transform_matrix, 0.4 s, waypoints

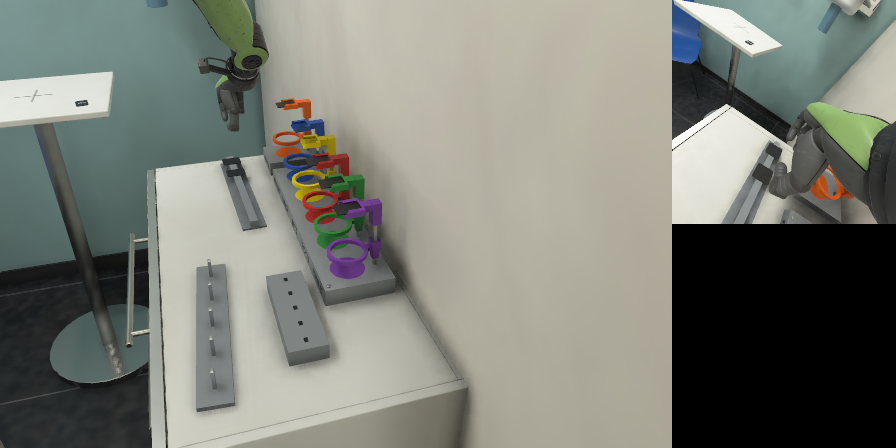R 345 -601 131, -2 9 -100, 100 9 -1, 24, tips 17 20 107, 17 74 107, 6 43 75, -10 40 66. Base. Camera -786 -500 602, 80 -24 -54, -29 -96 0
matrix: -0.084 0.996 -0.021 0.345 0.992 0.086 0.093 -0.601 0.094 -0.013 -0.995 0.131; gripper: 0.024; thumb: 0.017 0.020 0.107; index: 0.017 0.074 0.107; middle: 0.006 0.043 0.075; ring: -0.010 0.040 0.066
base: 0.000 0.000 0.000

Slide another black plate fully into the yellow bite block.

matrix: -0.081 0.997 -0.019 0.345 0.993 0.082 0.086 -0.601 0.087 -0.012 -0.996 0.029; thumb: 0.017 0.020 0.106; middle: 0.006 0.044 0.074
